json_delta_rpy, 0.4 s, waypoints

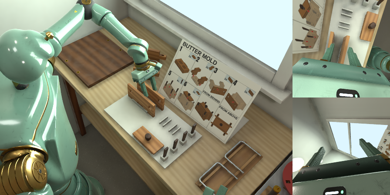R 551 -365 383, 53 59 61, 56 29 -77, 110. L 489 221 136, 20 -32 -92, -84 -55 1, 43. Base. Camera 324 -616 1079, 11 64 -76, 99 -17 1

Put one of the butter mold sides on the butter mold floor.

{"right": {"position": {"x": -0.1, "y": 0.1, "z": 0.1}}, "left": {"position": {"x": -17.5, "y": -9.5, "z": -43.2}}}
